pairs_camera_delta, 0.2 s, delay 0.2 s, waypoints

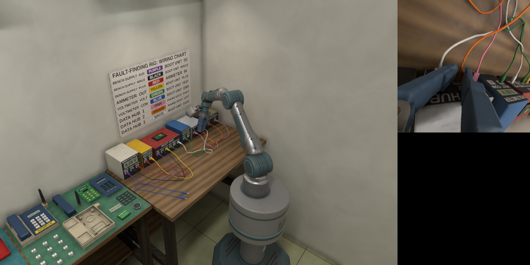R 5 -16 2048, -23 95 22, -61 3 -79, 15. Base. Camera 1087, -1 -86 -51

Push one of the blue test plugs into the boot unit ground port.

position x=+0 y=-4 z=-3 rotation rx=+0.2 ry=-0.1 rz=+0.0 grip=+1 | base forward=+0 left=-1 turn_left=+0.0
